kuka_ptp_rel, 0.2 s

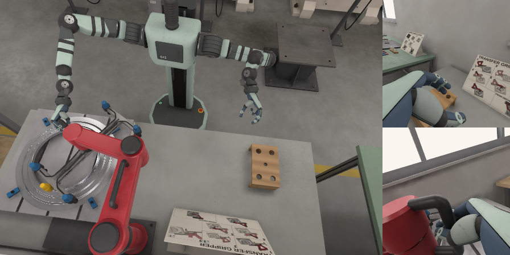R joints 142 54 16 95 -7 6 14, 652 -330 303, 57 72 -40, 78 -62 0, 0, tips 13 33 103, 18 42 105, 3 43 104, -10 45 102. L joints 147 103 74 134 84 28 18, 437 437 320, 75 -33 -57, -40 -92 0, 48, tips 13 -9 105, 20 -70 105, 5 -69 105, -8 -34 55. Torso joints 706. Base. Camera 977 260 1201, -45 -6 -89, -19 98 3

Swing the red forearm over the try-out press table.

R: PTP_REL {A1 -3.81, A2 -0.23, A3 0.64, A4 -8.57, A5 -1.93, A6 -5.43, A7 0.97}
L: PTP_REL {A1 0.00, A2 -0.04, A3 0.00, A4 0.02, A5 0.03, A6 0.00, A7 0.06}
L: GRIP(48.0)
